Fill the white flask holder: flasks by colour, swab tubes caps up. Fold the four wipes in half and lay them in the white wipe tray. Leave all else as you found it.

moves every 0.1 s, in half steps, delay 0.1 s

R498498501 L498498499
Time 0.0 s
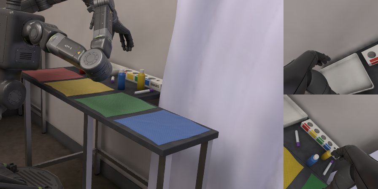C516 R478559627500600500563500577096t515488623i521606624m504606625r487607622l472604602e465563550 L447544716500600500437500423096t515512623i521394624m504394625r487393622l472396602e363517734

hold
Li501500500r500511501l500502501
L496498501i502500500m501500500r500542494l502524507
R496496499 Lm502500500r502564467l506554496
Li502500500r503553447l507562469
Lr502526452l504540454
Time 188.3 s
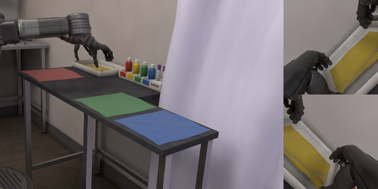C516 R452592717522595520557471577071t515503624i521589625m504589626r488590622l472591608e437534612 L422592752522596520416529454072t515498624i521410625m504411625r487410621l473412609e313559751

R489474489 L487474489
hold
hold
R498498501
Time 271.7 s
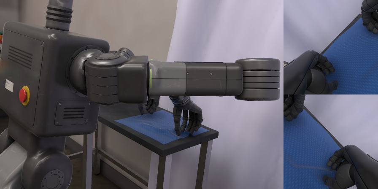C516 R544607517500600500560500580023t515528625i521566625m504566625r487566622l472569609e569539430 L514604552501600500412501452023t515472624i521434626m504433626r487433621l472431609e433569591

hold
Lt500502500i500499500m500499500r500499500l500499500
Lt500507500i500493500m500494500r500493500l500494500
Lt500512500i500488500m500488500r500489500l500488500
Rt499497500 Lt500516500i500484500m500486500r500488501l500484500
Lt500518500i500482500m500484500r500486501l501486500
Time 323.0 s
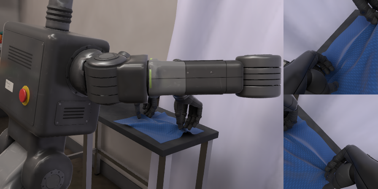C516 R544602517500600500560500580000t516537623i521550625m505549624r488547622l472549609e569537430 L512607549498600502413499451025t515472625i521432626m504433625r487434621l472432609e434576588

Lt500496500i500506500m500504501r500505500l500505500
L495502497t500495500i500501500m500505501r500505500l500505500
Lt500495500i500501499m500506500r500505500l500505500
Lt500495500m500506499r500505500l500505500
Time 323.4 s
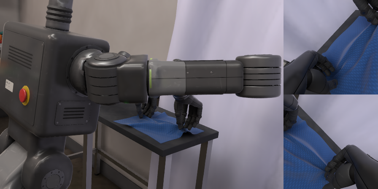C516 R544602517500600500560500580000t516537623i521550625m505549624r488547622l472549609e569537430 L512607550498600502413500451017t515467625i521433626m504437626r487439621l472437609e434576588

L496504499t500495500m500507499r500505500l501505500
Lt500495500m500506500r500505500l501505500
Lt500495500i500501500m500505500r500505500l500505500
Lt500494500m500505500r500505500l500505500
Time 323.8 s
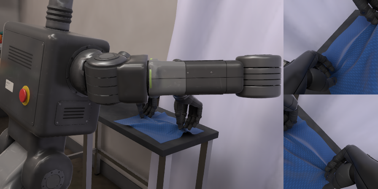C516 R544602517500600500560500580000t516537623i521550625m505549624r488547622l472549609e569537430 L512607550498600502413500451008t515461625i521432626m504445625r487445622l473443609e434576588

Lt500493500m500506500r500505500l500505500
Lm500507499r500505500l500505500
L496504499t500494497i500503499m500504498r500497500l500497500
L496504499t501486496i500508499m501507497r500498500l500498500
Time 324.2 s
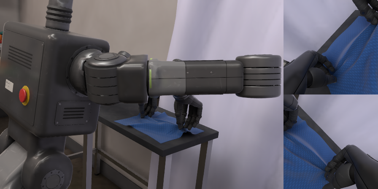C516 R544602517500600500560500580000t516537623i521550625m505549624r488547622l472549609e569537430 L512607549498600502413500451005t515459626i521433626m503447627r487451622l472450609e434576588

Lt502481493i500511498m501509496r500498500
Lt502480493
Lm501510496r500501500l500501500
Li500505499r500501500
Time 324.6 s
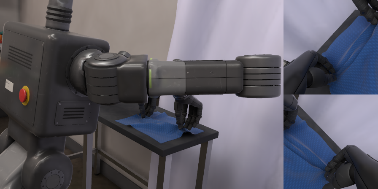C516 R544602517500600500560500580000t516537623i521550625m505549624r488547622l472549609e569537430 L512607549498600502413499451000t516455625i521440625m503447627r487449622l472447609e434576588

hold
L496502499t500483494
Li499505498m501510496r500501500l501501500
L498502499500500500500
hold
Li500506498
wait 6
L498500501
hold
L498498501
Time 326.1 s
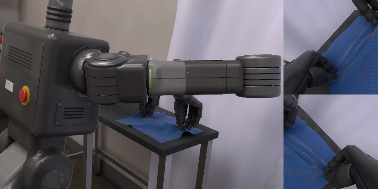C516 R544602517500600500560500580000t516537623i521550625m505549624r488547622l472549609e569537430 L512607549498600503413499452000t516455625i521440625m503448628r487451622l473449609e434576588

L498496499
L498492499
L498490499
L498488501t500483494
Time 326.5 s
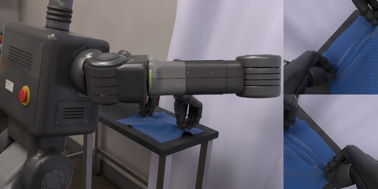C516 R544602517500600500560500580000t516537623i521550625m505549624r488547622l472549609e569537430 L512606549498600503413499451000t516454625i521440625m503448627r487451622l473449609e434576588

L500490500
L500490500
L500490500
L498488499
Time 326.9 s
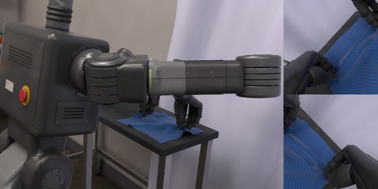C516 R544602517500600500560500580000t516537623i521550625m505549624r488547622l472549609e569537430 L512604550498600502413499451000t516454625i521439625m503448628r487451622l473449609e435575588

L498490499
L498492501
hold
hold
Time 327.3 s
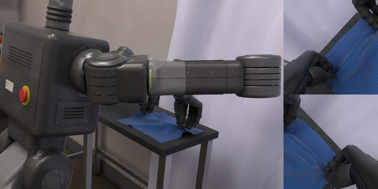C516 R544602517500600500560500580000t516537623i521550625m505549624r488547622l472549609e569537430 L512603550498600502413499451000t516454625i521439625m503448628r487451622l473449609e435574589

L499498498
hold
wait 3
R498496499 L498496501
R498494499 L498494501
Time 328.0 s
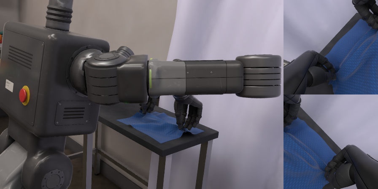C516 R544602517500600500560500580000t516537623i521550625m505549624r488547622l472549609e569537430 L512603550498600502413499451000t516454625i521439625m503448628r487451622l473449609e436574589

R498492501 L498492499
R498490501 L498490499
R500486500 L498486499
R499484498 L498484501
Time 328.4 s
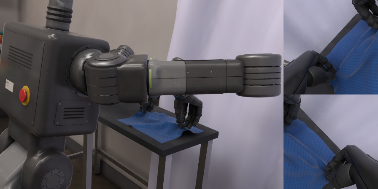C516 R544601517500600500560500580000t516537623i521550625m505549624r488547622l472549609e569537430 L512601550498600502413499451000t516454625i521439625m503448628r487451622l473449609e436574589

R498484499 L498484499
R498484499 L498484499
R498484499 L498484501
R498484501 L500484500
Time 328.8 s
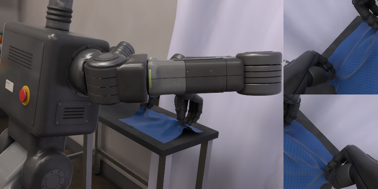C516 R544598517500600500560500580000t516537623i521550625m505549624r488547622l472549609e568535429 L512598549498600502413499451000t516454625i521439625m503448628r487451622l473449609e437572589

R498484501 L500484500
R498484501 L498484499
R499484498 L498484499
R498484499 L498484499
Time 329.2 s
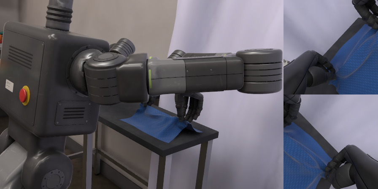C516 R544595517500600500560500580000t516537623i521550625m505549624r488547622l472549609e568534429 L512595549498600502413499451000t516454625i521439625m503448628r487451622l473449609e437571589

R498486499 L498486501
R498488501 L498488501
R500490500 L498490501
hold
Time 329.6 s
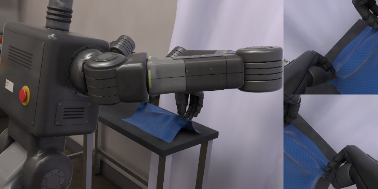C516 R544593517500600500560500580000t516537623i521550625m505549624r488547622l472549609e568533428 L512593550498600502413499451000t516454625i521439625m503448628r487451622l473449609e438570589

R498496499
hold
hold
hold
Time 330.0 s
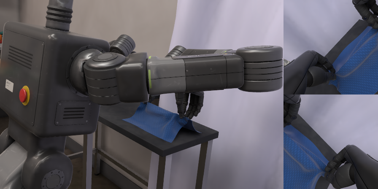C516 R544592517500600500560500580000t516537623i521550625m505549624r488547622l472549609e568532428 L512593550498600502413499451000t516454625i521439625m503448628r487451622l473449609e438569589

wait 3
R498496499 L499496498
R498494499 L499494498
R500490500 L498490499
R500488500 L498488499
R498484501 L498486501
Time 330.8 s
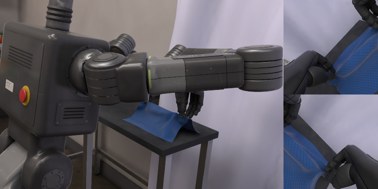C516 R544591517500600500560500580000t515537623i521550625m505549624r488547622l472549609e568532428 L512592549498600502413499451000t516454625i521439625m503448628r487451622l473449609e439569589

R498482499 L498482501
R498480499 L498480499
R498478499e497482497 L498478499
R498476501 L499476498e505476505
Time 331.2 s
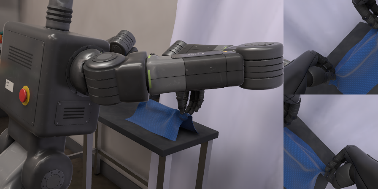C516 R544588517500600500560500580000t515537623i521550625m505549624r488547622l472549609e568531428 L512588549498600502413499451000t516454625i521439625m503448628r487451622l473449609e440568589

R498476501 L498476501e502468508
R498478499 L498476501e502466508
R498476499 L498478499e502472506
R498476499 L498476499e503478503
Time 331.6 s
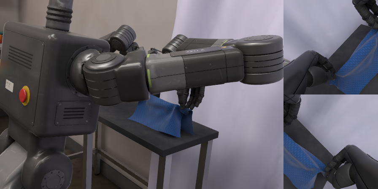C516 R544584517500600500560500580000t515537623i521550625m505549624r488547622l472549609e567527427 L512584550498600502413499451000t516454625i521439625m503448628r487451622l473449609e440562591

R498476501 L498476499e502484501
R500478500 L498478501e502480501
R498476501 L498478501e501474504
R498478499 L498478501e501472504
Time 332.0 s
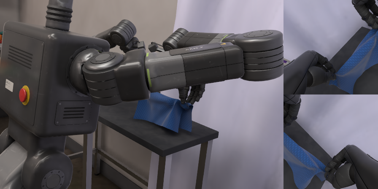C516 R544579517500600500560500580000t515537623i521550625m505549624r488547622l472549609e566525427 L512580550498600502413499451000t516454625i521439625m503448628r487451622l473449609e441558591

R498476499 L498476499e501470504
R499476498 L498476499e499470502
R498478499 L498478499e499472502
R498478501 L498476501e499470502
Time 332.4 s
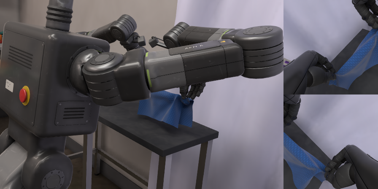C516 R544575517500600500560500580000t515537623i521550625m505549624r488547622l472549609e566523426 L512575549498600502413499451000t516454625i521439625m503448628r487451622l473449609e441552592

R498478501 L498478501e499472502
R498474501 L498476501
R498476499 L498476499
R498478499 L498476499
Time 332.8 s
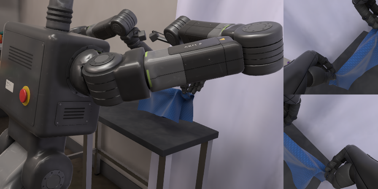C516 R544571517500600500560500580000t515537623i521550625m505549624r488547622l472549609e565521426 L512571550498600502413499451000t516454625i521439625m503448628r487451622l473449609e441546592

R498478499 L499478498
R498478499 L498480499e498482501
R498480499 L498480501e498474499
R498482501 L498482501e492474502
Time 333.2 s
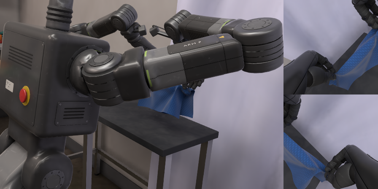C516 R544566517500600500560500580000t515537623i521550625m505549624r488547622l472549609e565520425 L512567549498600502413499451000t516454625i521439625m503448628r487451622l473449609e441543592

R498486501 L498486499e498478499
Le496488501
R499494498 L498494501
hold
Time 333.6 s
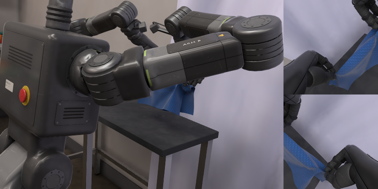C516 R544565517500600500560500580000t515537623i521550625m505549624r488547622l472549609e564519425 L512565549498600502413499451000t516454625i521439625m503448628r487451622l473449609e440539592

hold
hold
hold
hold
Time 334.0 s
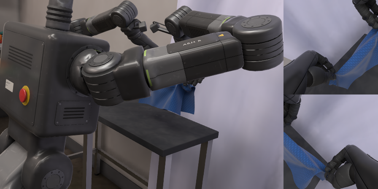C516 R544564517500600500560500580000t515537623i521550625m505549624r488547622l472549609e564519425 L512565550498600502413499451000t516454625i521439625m503448628r487451622l473449609e440539592

hold
hold
hold
hold
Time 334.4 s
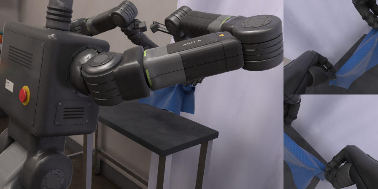C516 R544564517500600500560500580000t515537623i521550625m505549624r488547622l472549609e564519425 L512565550498600502413499451000t516454625i521439625m503448628r487451622l473449609e440539592

hold
hold
hold
hold
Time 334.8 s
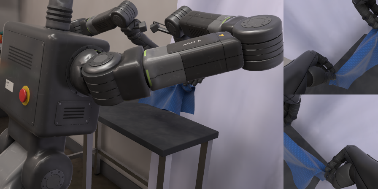C516 R544564517500600500560500580000t515537623i521550625m505549624r488547622l472549609e564519425 L512565549498600502413499451000t516454625i521439625m503448628r487451622l473449609e440539592

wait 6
R498500499 L498496499
R498502499 L498496501
R499502498 L498494501
R499502498 L496496501
L496496501
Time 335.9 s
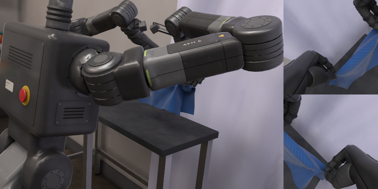C516 R544565516500600500560500580000t515537623i521550625m505549624r488547622l472549609e564519425 L512564550498600502413499451000t516454625i521439625m503448628r487451622l473449609e440538592

R498502499 L496496501
R499502498
R499502498
L498496501
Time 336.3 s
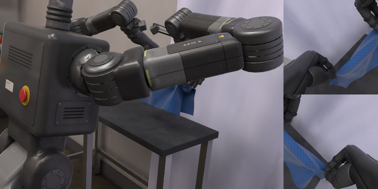C516 R544566516500600500560500580000t515537623i521550625m505549624r488547622l472549609e565519425 L512564550498600502413499451000t517453625i521439625m503448628r487451622l473449609e440538592

R499500498
hold
hold
R498498499
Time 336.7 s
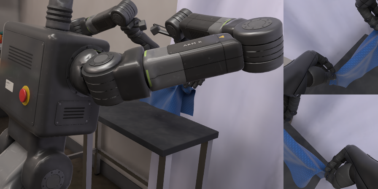C516 R544566516500600500560500580000t515537623i521550625m505549624r488547622l472549609e565520425 L512563550498600502413499451000t517453625i521439625m503448628r487451622l473449609e440538592

hold
hold
hold
hold
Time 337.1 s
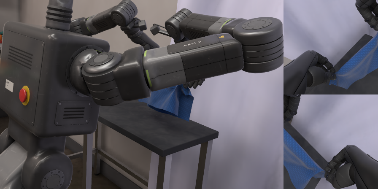C516 R544566516500600500560500580000t515537623i521550625m505548623r488547622l472549609e565520425 L512563550498600502413499451000t517453625i521439625m503448628r487451622l473449609e440538592

L496498501
hold
L496498499
hold
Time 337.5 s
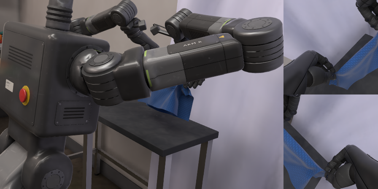C516 R544566516500600500560500580000t515537623i521550625m505548623r488547622l472549609e565520425 L512564550498600502413499451000t517453625i521439625m503448628r487451622l473449609e440538592

hold
hold
hold
hold
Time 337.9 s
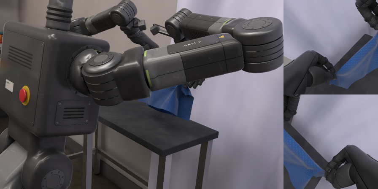C516 R544566516500600500560500580000t515537623i521550625m505548623r488547622l472549609e565520425 L512564550498600502413499451000t517453625i521439625m503448628r487451622l473449609e440538592

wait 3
R498498501 L499498498
hold
hold
R498498499
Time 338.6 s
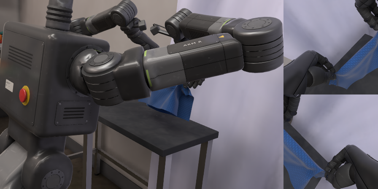C516 R544566516500600500560500580000t515537623i521550625m505548623r488547622l472549609e565519425 L512564550498600502413499451000t517453625i521439625m503448628r487451622l473449609e440538592

hold
hold
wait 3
B500503500
B500508500
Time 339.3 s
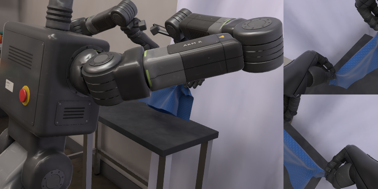C516 R544566516500600500560500580000t515537623i521550625m505548623r488547622l472549609e565520425 L512564550498600502413499451000t517453625i521439625m503448628r487451622l473449609e440538592

B501515500
B501521500
B501526501
B501530501
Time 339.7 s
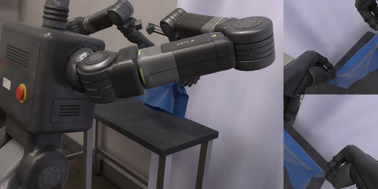C516 R540566522500600500560500580000t515537623i521550625m505548623r488547622l472549609e561519430 L508564555498600502413499451000t517453625i521439625m503448628r487451622l473449609e436538597

B502536501
B502541500
B502545500
B502549501
